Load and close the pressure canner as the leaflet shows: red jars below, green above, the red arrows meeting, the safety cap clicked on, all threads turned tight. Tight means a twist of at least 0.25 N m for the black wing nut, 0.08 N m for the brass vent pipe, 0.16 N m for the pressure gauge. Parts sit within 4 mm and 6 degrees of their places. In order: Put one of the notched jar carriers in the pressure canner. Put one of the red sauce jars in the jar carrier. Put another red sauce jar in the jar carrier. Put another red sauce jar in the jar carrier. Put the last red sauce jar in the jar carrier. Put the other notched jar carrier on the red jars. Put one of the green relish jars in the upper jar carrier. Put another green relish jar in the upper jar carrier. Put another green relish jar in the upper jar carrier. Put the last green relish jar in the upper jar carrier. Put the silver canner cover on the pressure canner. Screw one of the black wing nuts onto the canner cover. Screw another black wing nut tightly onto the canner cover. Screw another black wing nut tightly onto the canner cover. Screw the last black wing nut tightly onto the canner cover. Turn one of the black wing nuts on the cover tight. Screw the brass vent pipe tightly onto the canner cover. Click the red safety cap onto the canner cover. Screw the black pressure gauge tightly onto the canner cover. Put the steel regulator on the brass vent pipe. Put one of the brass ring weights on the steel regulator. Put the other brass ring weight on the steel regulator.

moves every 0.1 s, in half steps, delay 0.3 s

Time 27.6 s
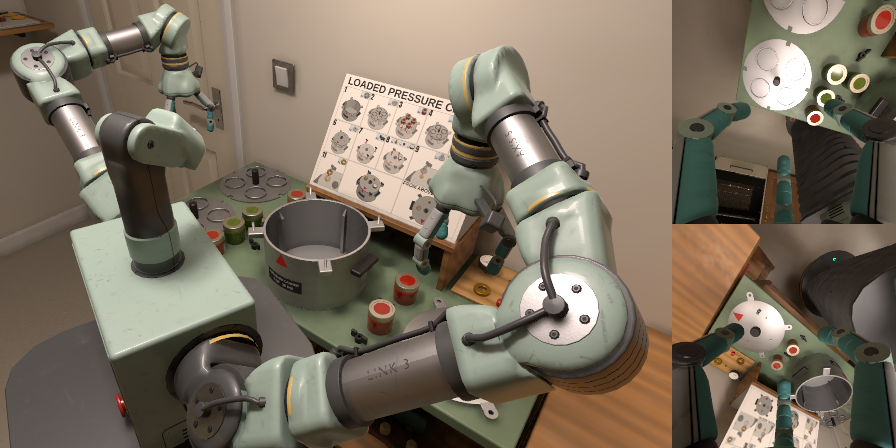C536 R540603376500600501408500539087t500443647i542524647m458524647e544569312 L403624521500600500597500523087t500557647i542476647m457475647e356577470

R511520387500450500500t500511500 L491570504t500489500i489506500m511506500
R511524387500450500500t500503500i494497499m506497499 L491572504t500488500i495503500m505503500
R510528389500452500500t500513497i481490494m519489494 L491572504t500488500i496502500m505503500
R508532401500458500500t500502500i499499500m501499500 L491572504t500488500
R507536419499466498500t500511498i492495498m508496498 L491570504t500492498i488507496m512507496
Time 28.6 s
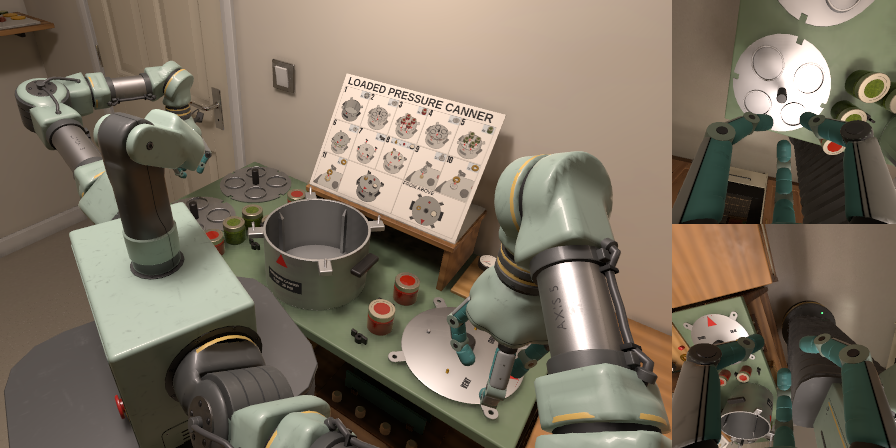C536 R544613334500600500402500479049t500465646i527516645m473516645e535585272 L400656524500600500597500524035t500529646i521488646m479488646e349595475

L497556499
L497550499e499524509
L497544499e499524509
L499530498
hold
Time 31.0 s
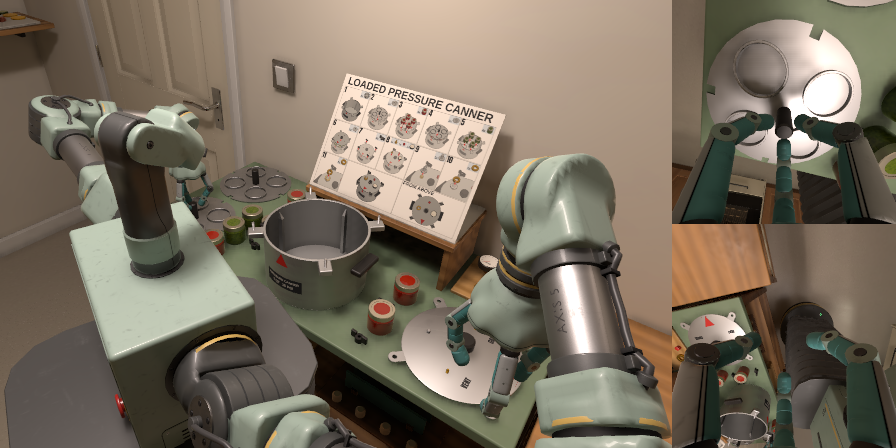C536 R544613334500600500402500478059t500462646i532519646m468519646e534585271 L399682525500600500597500524026t500521647i518490647m482489647e348605479

Lt500489495i485509491m515509491
Lt500478487i471516479m529517479
Lt500471480i463521467m536521468
Li464520468
hold
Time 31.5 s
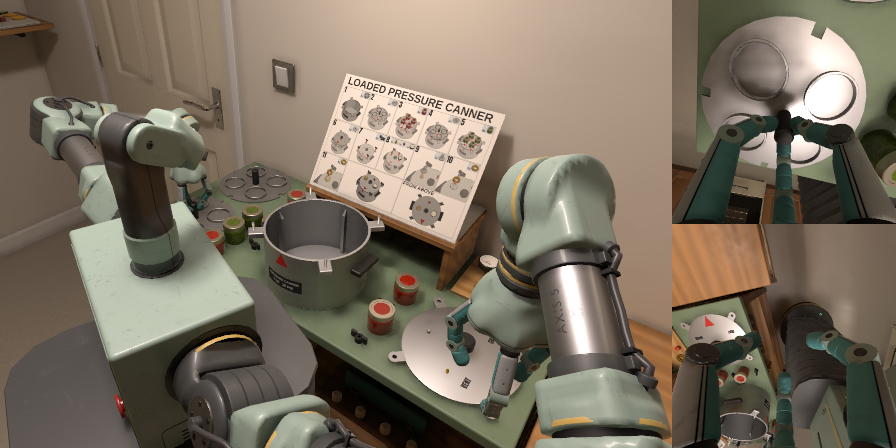C536 R544613334500600500402500478059t500462646i532519646m468519646e534585271 L399684525500600500597500524016t500516647i514492647m486492647e349605479

L498494496m535521469
L498490496t500473482
L498484496
L499464498
L499440498
L501408497503500501500
L506380493e498468486
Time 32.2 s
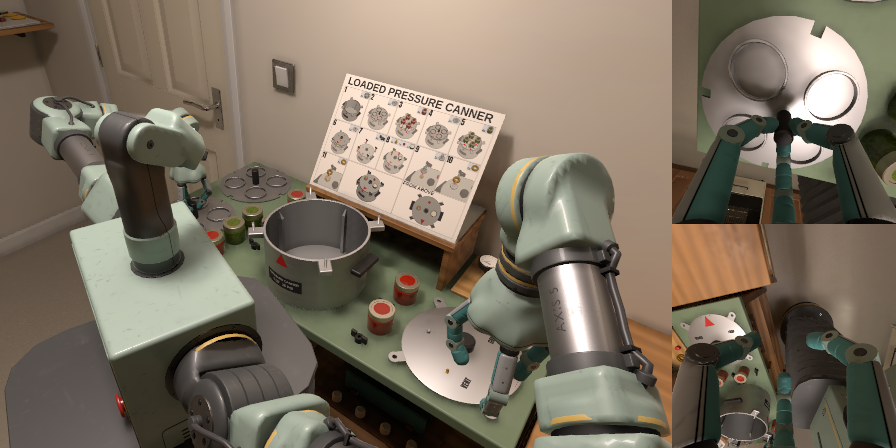C536 R544613334500600500402500478059t500462646i532519646m468519646e534585271 L399683525500600500597500524014t500515646i513492646m487492646e348605479

L519370483
L536372472
L560388457
L579404447
L592418439
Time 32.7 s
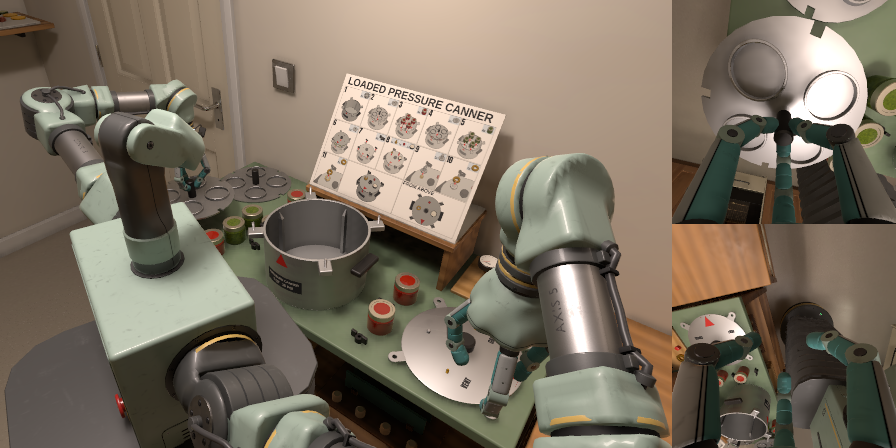C536 R544613334500600500402500478059t500462646i532519646m468519646e534585271 L401663524500600501597500524014t500515646i513492646m487492646e348599477

L597426437e546496541
L600432434e554496546
L602436433e564484544
L603448430e572464537
L608460428e581450531
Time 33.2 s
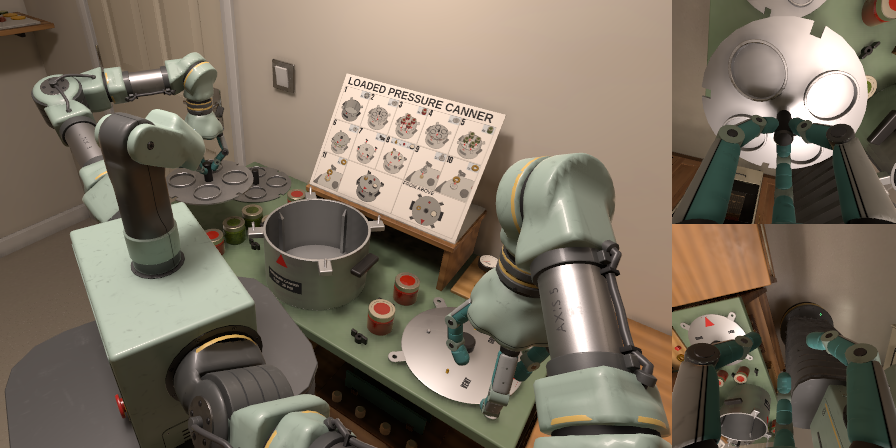C536 R544613334500600500402500478059t500462646i532519646m468519646e534585271 L418645513499600501597501524014t500515646i513492646m487492646e354594481

L612474426e586440524
L614484426e595436518
L616490425e601434513
L616494425e608436509
L616494425e614438504
